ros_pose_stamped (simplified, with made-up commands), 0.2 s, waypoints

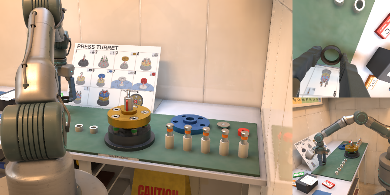R 545 479 78, -2 10 -100, -27 96 10, 55. Base. Camera -405 -563 556, 80 50 -34, 53 -85 -1
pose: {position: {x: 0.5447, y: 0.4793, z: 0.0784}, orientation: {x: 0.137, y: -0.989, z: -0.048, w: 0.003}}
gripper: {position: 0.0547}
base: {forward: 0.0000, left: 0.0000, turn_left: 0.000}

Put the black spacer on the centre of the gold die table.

pose: {position: {x: 0.5431, y: 0.4732, z: 0.1333}, orientation: {x: 0.139, y: -0.989, z: -0.048, w: 0.005}}
gripper: {position: 0.0468}
base: {forward: 0.0001, left: 0.0000, turn_left: 0.000}
